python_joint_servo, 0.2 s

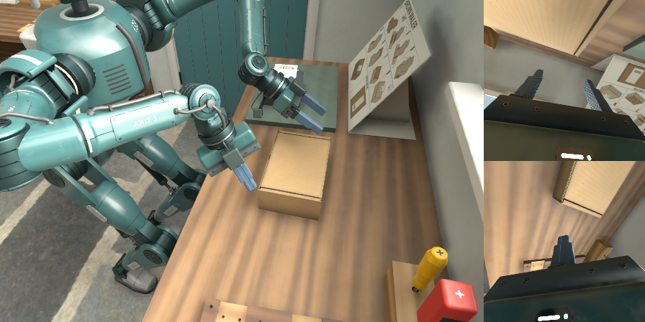R joints 116 49 -112 110 84 -68 -66, 517 -204 897, 42 3 -91, 70 62 35, 0. L joints 115 18 -126 101 -136 59 114, 610 67 888, 84 0 -55, -6 99 -9, 80. Torso joints 254. Base. Camera 688 -669 1430, -27 67 -69, 94 34 -4
right.servo_j([2.019, 0.854, -1.949, 1.920, 1.463, -1.191, -1.155])
right.gripper.move(0.000)
left.servo_j([2.008, 0.306, -2.203, 1.761, -2.374, 1.025, 1.989])
left.gripper.move(0.080)
torso.move(0.254)
base.move(0.000, 0.000, 0.000)

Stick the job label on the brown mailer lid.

right.servo_j([2.020, 0.854, -1.949, 1.920, 1.463, -1.192, -1.154])
left.servo_j([2.077, 0.505, -2.199, 1.914, -2.272, 0.963, 1.906])
left.gripper.move(0.064)
